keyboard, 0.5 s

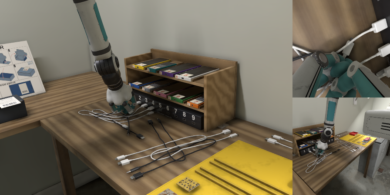R -111 448 1074, 17 90 41, 83 9 -55, 3, tips 0 -5 144, -21 7 91, 5 7 146, 14 4 116, 11 -7 116. Base. Camera 459, -2 34 94, 100 7 0

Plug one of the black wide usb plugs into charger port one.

> a6 r10 s23 x3
